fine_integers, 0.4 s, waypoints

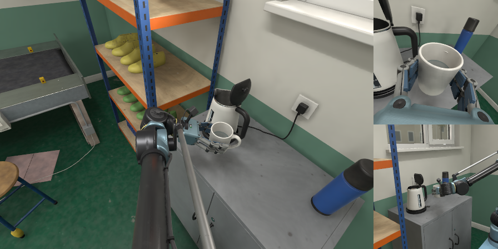R 695 293 166, 77 -53 -34, -57 -82 0, 76. Camera 302 12 704, 44 54 -71, 80 -60 5
69485,29342,16559,22223,-6928,15569,7580

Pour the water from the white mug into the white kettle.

69253,38413,21628,22525,-6442,15810,6506
